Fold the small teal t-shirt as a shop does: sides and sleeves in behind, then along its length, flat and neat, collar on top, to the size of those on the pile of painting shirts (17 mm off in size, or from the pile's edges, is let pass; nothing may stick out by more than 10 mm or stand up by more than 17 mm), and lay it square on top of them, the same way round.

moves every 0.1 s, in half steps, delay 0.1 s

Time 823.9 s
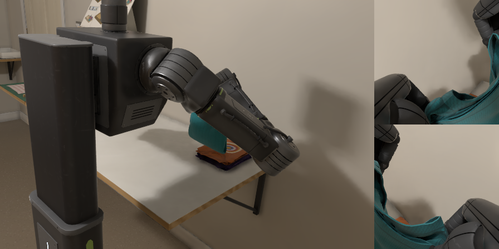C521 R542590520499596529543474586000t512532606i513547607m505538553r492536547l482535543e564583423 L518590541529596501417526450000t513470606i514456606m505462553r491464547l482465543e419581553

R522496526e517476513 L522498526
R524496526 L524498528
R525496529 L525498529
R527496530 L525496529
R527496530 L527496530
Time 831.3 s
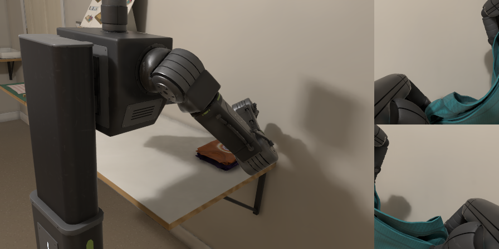C521 R570610550510587549540451578000t512532606i513548607m505538553r492536547l482535543e555591436 L546611572547587516428548450000t513470606i514456606m505462553r491464547l482465543e434592544

R481518478513502494500e478526473 L480516480509500488500
R481518478513502494500e478526473 L481518478506500489500
R482518478511502493500e475526476 L482518480506498489500
R482518480511502493500 L482518480506498489500
R484518481510502495500 L484518481508498490500
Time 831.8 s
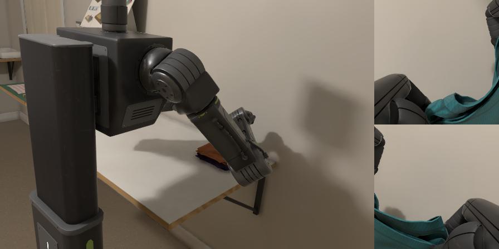C521 R567613546514582556539444573000t512532606i513548607m505538553r492536547l482535543e551596430 L543614568553582520432556452000t513470606i514456606m505462553r491464547l482465543e429597538

R484518481510502495500 L483518483508498490500e483522472
R486520482508500495500 L485518484507498492500e485522471
R485520484508500495500 L485518484505498491500e485522471
R487518484508502495500 L485518484505498491500
R486518486508502495500 L487518484505498491500
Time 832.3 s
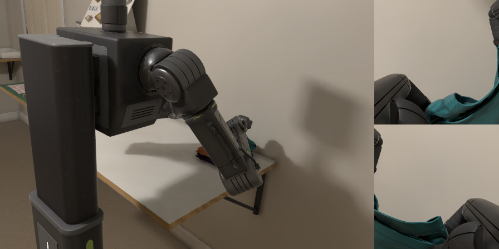C521 R564617543517578560538438569000t512532606i513548607m505538553r492536547l482535543e545602426 L540618565558578525436562454000t513470606i514456606m505462553r491464547l482465543e425602532

R489516485508502495500 L487516484505500491500
R488518487508502497500 L488516487505500493500
R490516488508502497500 L488516487504500495500
R489514489508500497500 L490514488504498495500
R490514488506500496500 L492514488504498495500
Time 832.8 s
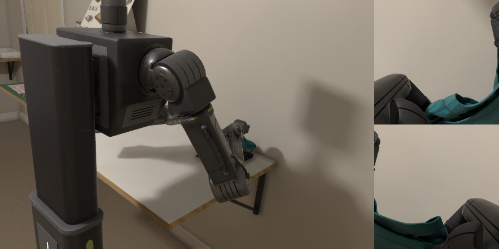C521 R562621541520574564537434565000t512533606i513548607m505538553r492536547l482535543e538606423 L538621563561574527439566456000t513470606i514456606m505462553r491464547l482465543e423606526

R491512490506500496500 L492510488504498495500
R491510490 L493510491504498495500
R493508491503502497500 L492508493
R494506493
hold
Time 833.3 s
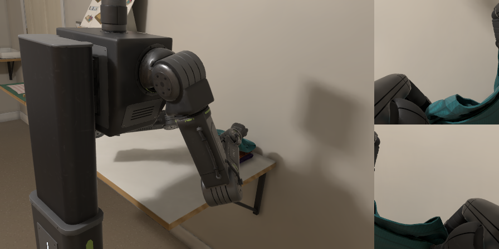C521 R561623539522572566536431563000t512533606i513548607m505538553r492536547l482535543e533609421 L537623561563572529442569457000t513470606i514456606m505462553r491464547l482465543e422609520

hold
L499500497
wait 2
R497502497502500501500 L497502497503500499500
R495504496503500499500 L495504496
R494508493504500500500 L494508493503500497500
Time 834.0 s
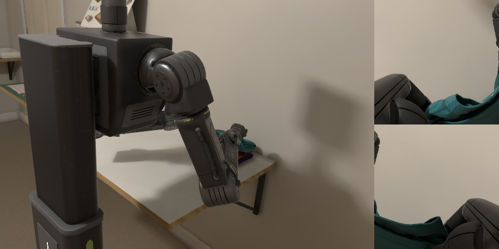C521 R561623539522571566536431563000t512533606i513548607m505538553r492536547l482535543e532609421 L536624561563572530442569457000t513470606i514456606m505462553r491464547l482465543e422610519

R494510493505500498500 L492510493502500494500
R493512491505500498500 L493512491502500494500
R493514491506502496500 L491514490504498495500
R491516490506502496500 L491514490504498495500
R491518490506502496500 L491516490504498495500
